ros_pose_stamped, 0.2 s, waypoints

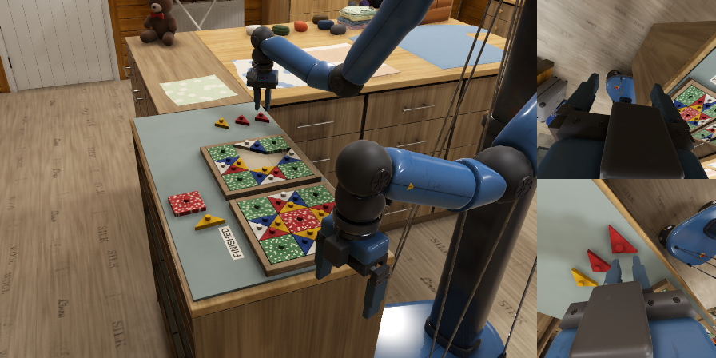R 165 -702 948, 0 1 -100, -64 77 1, 23. L 632 117 1052, 0 0 -100, 0 -100 0, 94. Base. Camera 1080 471 1610, -53 -66 -54, -78 62 2
right_pose: {position: {x: 0.1646, y: -0.7023, z: 0.9478}, orientation: {x: -0.339, y: 0.941, z: 0.005, w: 0.003}}
right_gripper: {position: 0.0235}
left_pose: {position: {x: 0.6316, y: 0.1174, z: 1.0525}, orientation: {x: -1.000, y: 0.001, z: 0.000, w: 0.000}}
left_gripper: {position: 0.0940}
base: {forward: 0.0000, left: 0.0000, turn_left: 0.000}

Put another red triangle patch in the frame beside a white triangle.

right_pose: {position: {x: 0.1576, y: -0.7210, z: 0.9473}, orientation: {x: -0.333, y: 0.943, z: 0.002, w: 0.000}}
left_pose: {position: {x: 0.6318, y: 0.1177, z: 1.0523}, orientation: {x: -1.000, y: 0.001, z: 0.000, w: 0.000}}
base: {forward: -0.0003, left: -0.0007, turn_left: 0.000}
